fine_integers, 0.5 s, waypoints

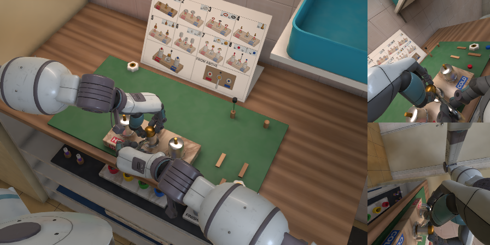R 516 267 109, 47 60 -65, -66 72 19, 6, tips 24 49 151, 29 79 156, 6 71 153. L 589 308 110, 2 1 -100, -100 9 -2, 19, tips 24 -36 153, 34 -77 155, 8 -74 154. Base. Camera 236 -276 1043, 38 46 -80, 76 -65 -1
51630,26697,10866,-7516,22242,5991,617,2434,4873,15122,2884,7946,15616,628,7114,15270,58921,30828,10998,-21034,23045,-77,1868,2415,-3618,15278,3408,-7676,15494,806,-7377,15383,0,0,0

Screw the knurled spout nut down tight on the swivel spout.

52272,25020,10959,-9482,21886,6741,0,2458,6627,14411,2901,5609,14744,618,6619,15080,58891,30714,11024,-20988,23130,-69,383,1904,-7021,13978,3118,-5800,14846,783,-6043,14702,-7,-10,-3
